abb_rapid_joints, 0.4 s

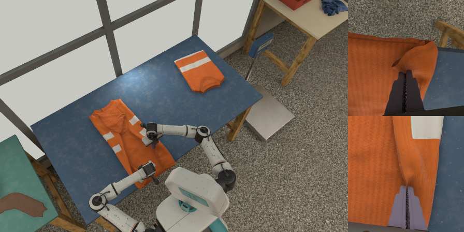R joints 79 19 -74 77 -103 99 54, 530 -94 33, 0 0 -100, 2 -100 0, 3. L joints 89 25 -92 118 -109 94 -70, 418 75 39, 30 9 -95, -28 96 0, 3. Torso joints 278. Base. Camera -85 249 1684, 38 -31 -87, -59 -80 3
T_ROB_R: MoveAbsJ [78.6,19.3,-73.9,76.7,-103.3,99.3,53.8], vmax, fine, tool0;
T_ROB_R: g_MoveTo 2.5;
T_ROB_L: MoveAbsJ [88.9,24.9,-92.3,118.3,-109.1,94.1,-70.5], vmax, fine, tool0;
T_ROB_L: g_MoveTo 2.8;
Set_torso [277.8];
Set_base [0.0,0.0,0.0];

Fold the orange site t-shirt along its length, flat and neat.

T_ROB_R: MoveAbsJ [78.6,18.5,-74.1,76.5,-103.4,99.2,54.3], vmax, fine, tool0;
T_ROB_R: g_MoveTo 0.0;
T_ROB_L: MoveAbsJ [89.1,25.0,-92.3,119.9,-109.2,93.6,-72.4], vmax, fine, tool0;
T_ROB_L: g_MoveTo 0.0;
